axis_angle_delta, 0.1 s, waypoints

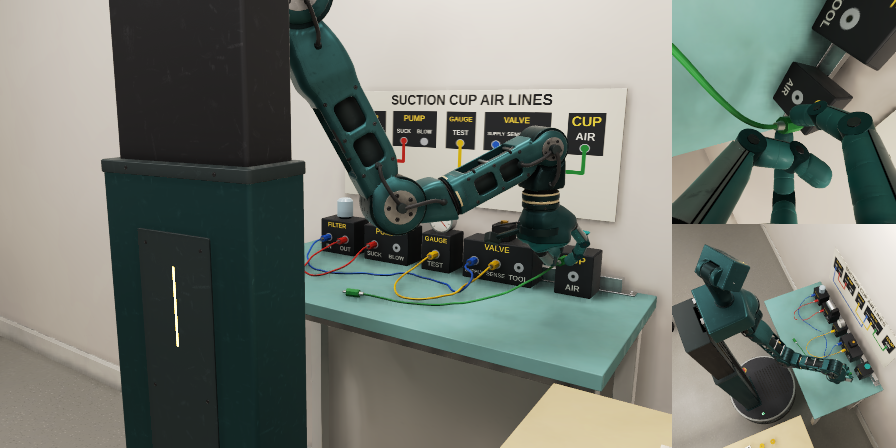R 458 -323 84, 68 -13 -72, 71 -11 69, 23, tips 0 30 105, 13 8 150, -13 7 150. Base. Camera -672 -518 376, 84 50 -20, 51 -86 0

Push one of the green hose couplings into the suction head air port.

position: 0.8 -0.7 0.0; rotation: 0.27 0.37 0.89 4.5; gripper: 0.9; thumb: 0.0 0.0 0.0; index: -1.7 -1.0 -1.1; middle: 1.7 -1.0 -1.1
base: 0.0 0.0 0.0
